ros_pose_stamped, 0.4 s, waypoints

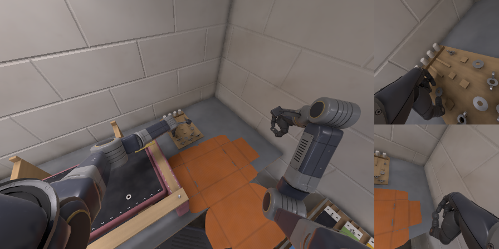R 522 -278 302, 0 0 -100, 100 -1 0, 8, tips 17 30 107, 18 62 109, 7 44 65, -10 42 57, -22 41 52. L 670 193 20, 0 0 -100, -94 -34 0, 18, tips 17 -24 106, 17 -70 108, 6 -44 74, -10 -40 66, -21 -40 59. Base. Camera 113 12 739, 66 10 -75, 16 -99 0
right_pose: {position: {x: 0.5220, y: -0.2781, z: 0.3016}, orientation: {x: 0.710, y: 0.704, z: 0.001, w: 0.003}}
right_gripper: {position: 0.0082}
right_thumb: {thumb_x: 0.0171, thumb_y: 0.0301, thumb_z: 0.1065}
right_index: {index_x: 0.0178, index_y: 0.0625, index_z: 0.1087}
right_middle: {middle_x: 0.0066, middle_y: 0.0441, middle_z: 0.0647}
right_ring: {ring_x: -0.0097, ring_y: 0.0423, ring_z: 0.0571}
right_little: {little_x: -0.0219, little_y: 0.0411, little_z: 0.0523}
left_pose: {position: {x: 0.6705, y: 0.1934, z: 0.0198}, orientation: {x: -0.819, y: 0.574, z: -0.002, w: 0.001}}
left_gripper: {position: 0.0180}
left_thumb: {thumb_x: 0.0170, thumb_y: -0.0239, thumb_z: 0.1063}
left_index: {index_x: 0.0169, index_y: -0.0699, index_z: 0.1076}
left_middle: {middle_x: 0.0065, middle_y: -0.0438, middle_z: 0.0741}
left_ring: {ring_x: -0.0097, ring_y: -0.0401, ring_z: 0.0660}
left_little: {little_x: -0.0212, little_y: -0.0395, little_z: 0.0592}
base: {forward: 0.0000, left: 0.0000, turn_left: 0.000}

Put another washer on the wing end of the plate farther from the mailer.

right_pose: {position: {x: 0.5219, y: -0.2781, z: 0.3017}, orientation: {x: 0.710, y: 0.704, z: 0.001, w: 0.003}}
right_gripper: {position: 0.0000}
right_thumb: {thumb_x: 0.0164, thumb_y: 0.0327, thumb_z: 0.1041}
right_index: {index_x: 0.0188, index_y: 0.0573, index_z: 0.1058}
right_middle: {middle_x: 0.0066, middle_y: 0.0441, middle_z: 0.0651}
right_ring: {ring_x: -0.0098, ring_y: 0.0425, ring_z: 0.0569}
right_little: {little_x: -0.0213, little_y: 0.0403, little_z: 0.0529}
left_pose: {position: {x: 0.6711, y: 0.1933, z: 0.0108}, orientation: {x: -0.819, y: 0.574, z: -0.002, w: 0.001}}
left_gripper: {position: 0.0181}
left_index: {index_x: 0.0168, index_y: -0.0708, index_z: 0.1084}
left_middle: {middle_x: 0.0065, middle_y: -0.0438, middle_z: 0.0742}
left_ring: {ring_x: -0.0098, ring_y: -0.0403, ring_z: 0.0655}
left_little: {little_x: -0.0210, little_y: -0.0395, little_z: 0.0592}
